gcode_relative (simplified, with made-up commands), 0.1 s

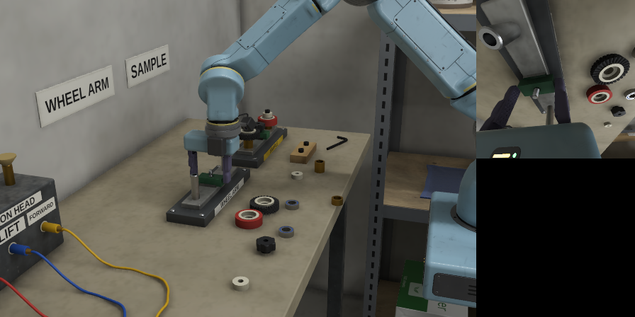R 579 159 901, 1 0 -100, -100 1 -1, 60. Camera 190 1119 1337, 33 -87 -36, -94 -34 -3

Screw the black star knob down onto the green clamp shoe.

G91 G1 X0.0 Y0.0 Z5.5 A0.0 B0.0 C0.0 S59.8
